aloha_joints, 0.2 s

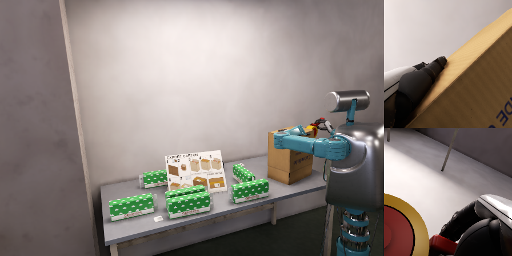R joints 51 26 80 66 87 -83 -95, 489 -656 1131, 100 -5 -1, 1 12 99, 17, tips 14 28 124, 23 57 125, 8 61 125. L joints 95 -3 -90 88 28 -60 80, 525 -206 1073, 34 -33 -88, -77 44 -46, 30, tips 57 -103 75, 27 -143 96, 4 -153 102. Torso joints 305. Base. Camera -341 1588 1607, 71 -67 -21, -69 -72 -5
[1.663, -0.054, -1.563, 1.541, 0.488, -1.041, 1.398, 0.31, 0.057, -0.103, 0.075, 0.027, -0.143, 0.096, 0.004, -0.153, 0.102, 0.886, 0.450, 1.401, 1.149, 1.515, -1.451, -1.650, 0.17, 0.014, 0.028, 0.124, 0.023, 0.057, 0.125, 0.008, 0.061, 0.125, 0.305, 0.000, 0.000, 0.000]

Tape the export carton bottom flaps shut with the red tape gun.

[1.658, -0.058, -1.569, 1.526, 0.512, -1.035, 1.384, 0.16, 0.055, -0.103, 0.075, 0.026, -0.143, 0.097, 0.005, -0.142, 0.112, 0.902, 0.445, 1.382, 1.192, 1.503, -1.430, -1.601, 0.01, 0.025, 0.058, 0.113, 0.021, 0.048, 0.122, 0.006, 0.046, 0.118, 0.304, 0.000, 0.000, 0.000]
